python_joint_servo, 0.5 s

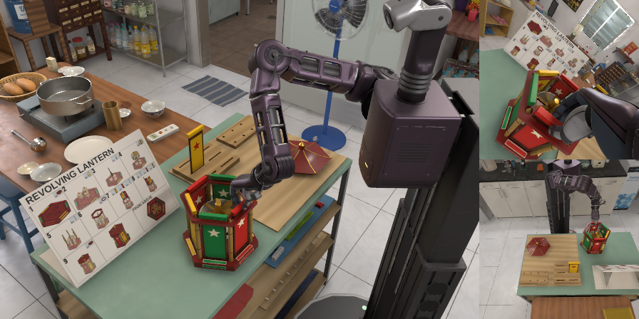R joints 111 -1 -133 116 70 -76 158, 431 1 217, 4 2 -100, 80 -60 2, 8, tips 13 29 105, 20 49 106, 6 50 105, -8 34 50, -17 32 46. Torso joints 781. Base. Camera 405 853 1049, 3 -78 -62, -100 -3 0
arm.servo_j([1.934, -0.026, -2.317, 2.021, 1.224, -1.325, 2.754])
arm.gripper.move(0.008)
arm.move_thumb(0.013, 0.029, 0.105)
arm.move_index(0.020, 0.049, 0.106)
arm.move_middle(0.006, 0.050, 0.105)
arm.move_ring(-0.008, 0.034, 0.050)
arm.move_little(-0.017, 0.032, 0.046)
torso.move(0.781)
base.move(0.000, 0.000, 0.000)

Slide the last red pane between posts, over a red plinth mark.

arm.servo_j([1.889, -0.020, -2.312, 2.006, 1.193, -1.348, 2.757])
arm.gripper.move(0.000)
arm.move_thumb(0.013, 0.036, 0.103)
arm.move_index(0.019, 0.044, 0.104)
arm.move_middle(0.005, 0.047, 0.104)
arm.move_little(-0.016, 0.032, 0.046)
